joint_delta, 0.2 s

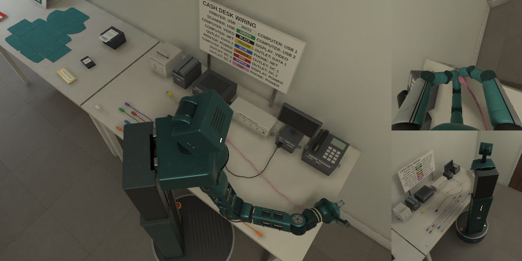R joints 25 13 94 75 -45 111, 635 -94 87, 76 22 -61, -57 -21 -79, 4, tips 0 -4 146, 11 7 149, -11 7 149. Torso joints 595. Base. Camera 21 -381 1292, 4 53 -85, 99 -11 -3

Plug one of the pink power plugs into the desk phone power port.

R506523466474458529496t500500500i477493485m521494487 B500500500
